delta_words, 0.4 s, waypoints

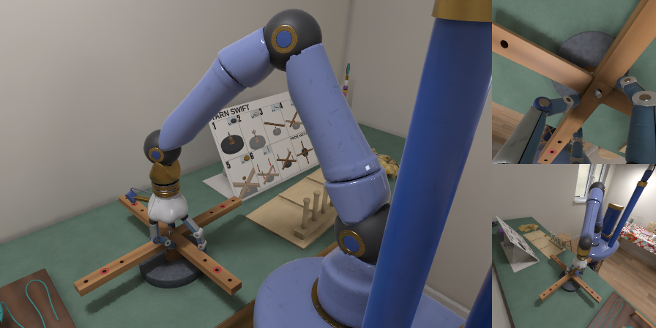R -172 560 648, -2 100 0, 72 2 69, 81, tips 0 1 141, 58 39 147, -60 44 146. Base. Camera 1471, 0 47 88, 100 -1 0

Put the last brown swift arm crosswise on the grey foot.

R down 3 away 1 tipright 1 close 15t500521483i492481502m506484503 B500500500
